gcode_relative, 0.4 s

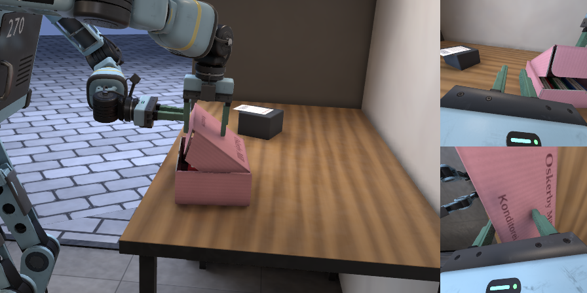R 533 -86 141, -5 0 -100, 100 0 -5, 75. L 466 121 118, 100 -3 -5, -4 -99 -13, 26. Base. Camera 548 -1223 480, 2 95 -32, 100 0 5

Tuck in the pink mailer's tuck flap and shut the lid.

T1 G91 G1 X-12.2 Y-1.0 Z-30.1 A-0.4 B-15.9 C-0.1 S90.2
T2 G91 G1 X35.0 Y86.6 Z7.2 A23.2 B-2.1 C-9.3 S28.1
